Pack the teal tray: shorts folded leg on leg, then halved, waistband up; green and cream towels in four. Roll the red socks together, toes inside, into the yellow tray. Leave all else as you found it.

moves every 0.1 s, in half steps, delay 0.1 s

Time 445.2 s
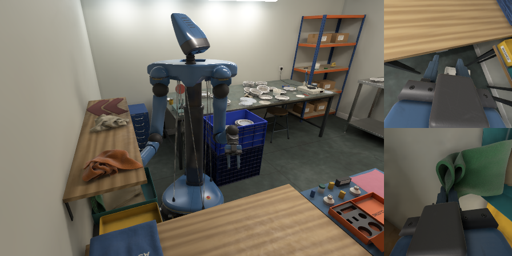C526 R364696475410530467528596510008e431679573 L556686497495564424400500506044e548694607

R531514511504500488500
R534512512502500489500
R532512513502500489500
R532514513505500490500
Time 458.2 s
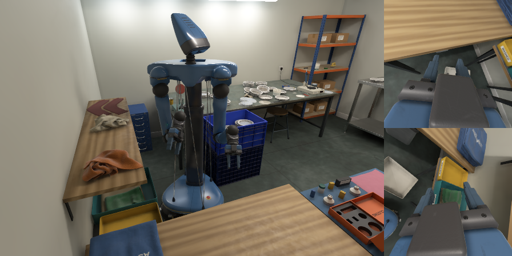C526 R468667512483566426456428446074e453690599 L556686497495564424400500506044e548694607

R503492498507472522500
R503492498507474522500
R502494499505480518500
R502496499503486512503
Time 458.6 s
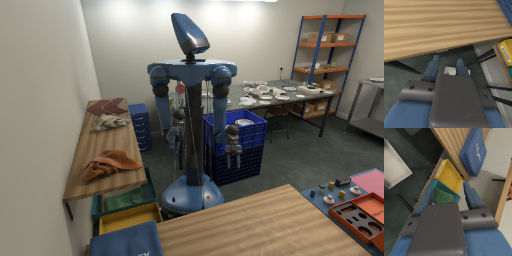C526 R469665511487567427481426436074e454690597 L556686497495564424400500506044e548694607

R500498500502492506500
R500498500
hold
hold
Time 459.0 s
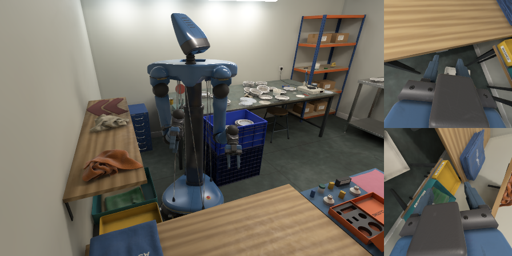C526 R469664511488567427490426434077e454689596 L556686497495564424400500506044e548694607

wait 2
R500498500 L500498500
R500490500e498490501 L500490500e500490500
R500480500e499480503 L500480500e499480503
R500472500e498472504 L498472501e499470503
R498464501e499464503 L499464503e500464500
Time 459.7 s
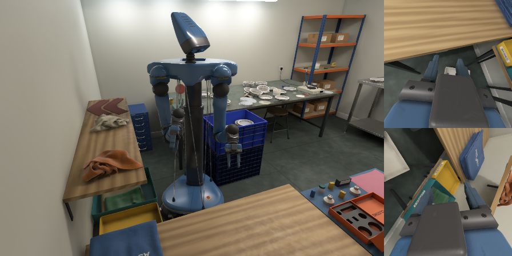C526 R469662511488567426490426434077e454687596 L556684497495564424400500506044e548692607

R498454501e501458497 L501454502e501460497
R500448500e505456492 L500448500e502458492
R500450500e503456493 L500450500e500460493
R500458500e502460499 L500458500e501460497
